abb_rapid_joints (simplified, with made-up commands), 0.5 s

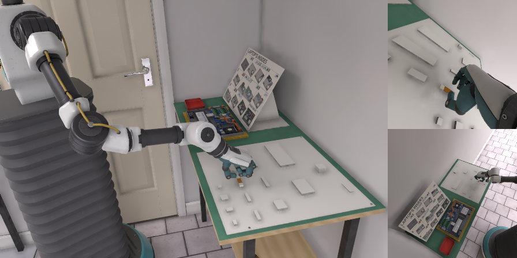R joints -4 46 79 27 -41 31, 419 -587 27, 6 -3 -100, 88 -47 7, 9, tips 17 29 107, 18 64 108, 6 43 75, -10 40 66, -22 39 60. Torso joints 436. Base. Camera -144 -1198 642, 49 74 -46, 81 -58 -7
MoveAbsJ [-3.8,46.3,79.1,27.2,-41.2,31.0], v10, fine, tool0;
g_MoveTo 9.5;
Set_thumb [17.3,29.3,106.7];
Set_index [18.0,64.2,107.7];
Set_middle [6.3,43.3,74.6];
Set_ring [-9.7,40.4,65.9];
Set_little [-21.6,39.3,60.1];
Set_torso [435.8];
Set_base [0.0,0.0,0.0];

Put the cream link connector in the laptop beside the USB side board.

MoveAbsJ [-2.7,44.9,77.3,26.4,-40.6,30.3], v20, fine, tool0;
Set_thumb [17.2,29.0,106.5];
Set_index [17.9,64.3,107.8];
Set_middle [6.0,43.5,73.8];
Set_ring [-9.8,40.6,65.9];
Set_little [-20.9,39.7,59.7];
Set_base [0.0,-0.1,0.0];
